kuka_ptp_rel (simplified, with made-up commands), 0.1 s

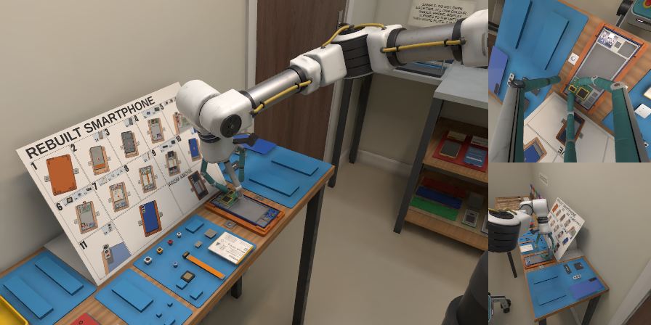R joints 72 22 -93 90 67 -102 -16, 575 -127 36, -3 -38 -93, 5 92 -38, 39, tips 0 -28 200, 20 16 199, -20 14 199. Torso joints 422. Base. Camera 149 524 612, 44 -72 -54, -85 -53 1

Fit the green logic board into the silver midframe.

PTP_REL {A1 -0.42, A2 1.95, A3 1.54, A4 1.60, A5 0.55, A6 1.95, A7 -0.74}
GRIP(40.4)
SET_index({index_x 1.1, index_y -1.1, index_z -0.2})
SET_middle({middle_x -1.7, middle_y 0.0, middle_z 0.0})
